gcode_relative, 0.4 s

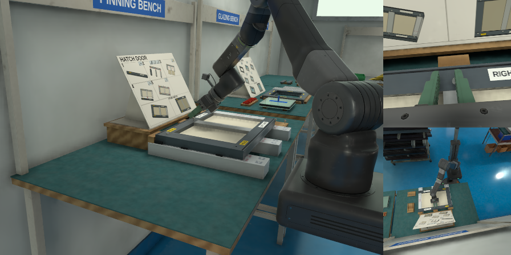R 641 -368 891, 73 3 -68, 3 -100 0, 22. Base. Camera 56 779 1202, 44 -86 -28, -88 -47 4

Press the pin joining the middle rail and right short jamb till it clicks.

G91 G1 X-0.2 Y0.7 Z-18.8
